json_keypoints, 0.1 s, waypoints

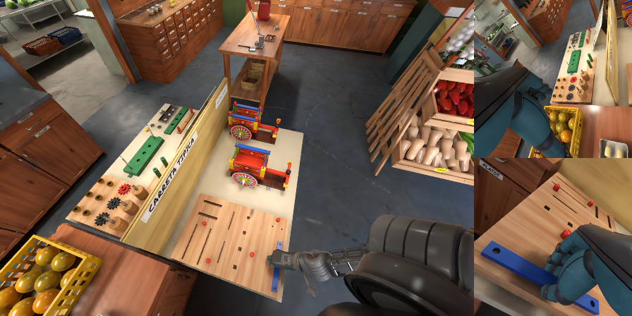R 126 -224 895, 0 1 -100, 91 41 0, 18, tips 15 27 124, 24 59 126, 6 61 125, -10 40 65. L 420 401 1541, 0 0 -100, -88 47 0, 96, tips 15 12 123, 21 -106 124, 4 -106 125, -13 -107 122. Base. Head -48 55. Camera 209 -54 1806, 39 -43 -81, -74 -67 0
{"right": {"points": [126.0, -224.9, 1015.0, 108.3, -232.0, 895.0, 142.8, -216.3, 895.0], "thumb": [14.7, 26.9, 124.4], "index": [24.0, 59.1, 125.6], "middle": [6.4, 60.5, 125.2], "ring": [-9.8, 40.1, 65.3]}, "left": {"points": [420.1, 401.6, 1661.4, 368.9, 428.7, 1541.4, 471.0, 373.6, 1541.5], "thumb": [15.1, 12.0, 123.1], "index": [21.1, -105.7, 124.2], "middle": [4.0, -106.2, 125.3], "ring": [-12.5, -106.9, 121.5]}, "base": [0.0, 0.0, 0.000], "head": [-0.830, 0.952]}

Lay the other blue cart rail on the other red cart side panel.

{"right": {"points": [132.2, -228.5, 1032.1, 121.1, -232.4, 912.2, 142.0, -223.0, 912.1], "thumb": [17.7, 50.4, 117.5], "index": [21.9, 48.1, 122.0], "middle": [5.3, 52.4, 121.6], "ring": [-9.8, 40.1, 62.7]}, "left": {"points": [420.3, 401.8, 1661.3, 368.6, 428.7, 1541.5, 471.0, 374.0, 1541.2]}, "base": [0.1, 0.0, 0.000], "head": [-0.820, 0.955]}
